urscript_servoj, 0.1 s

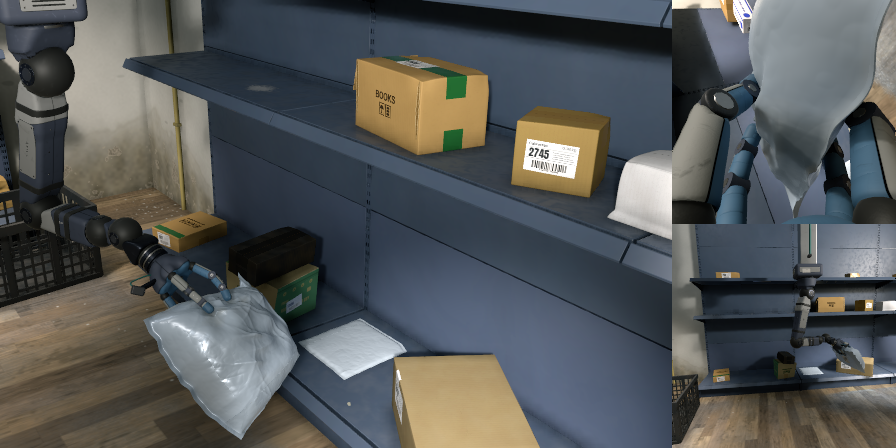R joints 65 -21 119 0 -35 -135, 166 -363 493, 37 -80 -47, 50 59 -63, 72, tips 0 -35 155, 37 25 151, 9 54 155, -40 -2 154. Torso joints 12. Base. Camera -368 -1585 1217, 53 76 -38, 82 -57 1
servoj([1.1393, -0.3699, 2.0710, 0.0021, -0.6152, -2.3589])
rq_move(132)
set_thumb([0.000, -0.035, 0.155])
set_index([0.037, 0.025, 0.151])
set_middle([0.009, 0.054, 0.155])
set_ring([-0.040, -0.002, 0.154])
set_torso([0.012])
set_base([0.000, 0.000, 0.0000])

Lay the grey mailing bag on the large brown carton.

servoj([1.1408, -0.3732, 2.0704, 0.0004, -0.6040, -2.3582])
rq_move(157)
set_thumb([0.000, -0.008, 0.146])
set_index([0.017, 0.010, 0.149])
set_middle([0.000, 0.033, 0.154])
set_ring([-0.021, 0.000, 0.150])
set_base([0.000, -0.007, 0.0000])
